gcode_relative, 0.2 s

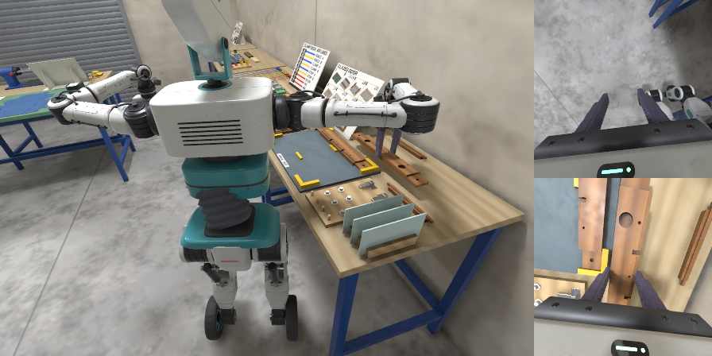R 241 -596 56, 0 -1 -100, 32 -95 1, 58. L 370 364 134, 0 0 -100, 0 -100 0, 68. Base. Camera -709 -203 629, 81 8 -58, 5 -100 -7

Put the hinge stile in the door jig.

T1 G91 G1 X10.7 Y52.1 Z3.6 A0.0 B0.3 C-0.1 S47.6
